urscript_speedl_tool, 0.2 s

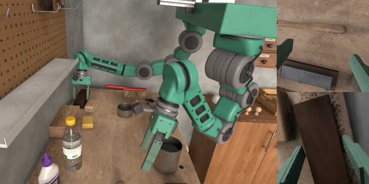R -302 563 1063, 2 95 -31, -100 1 -4, 66. L 56 395 433, -28 94 -20, 2 21 98, 104. Base. Camera 591, 4 42 91, 100 -9 0

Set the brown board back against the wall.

speedl(in_tool([0.024, -0.005, -0.080, -0.04, 0.01, -0.02]), a=5) # right
rq_move(190) # right
speedl(in_tool([0.000, 0.000, 0.000, 0.00, 0.00, 0.00]), a=5) # left
rq_move(0) # left
set_base([0.000, 0.000, 0.00])
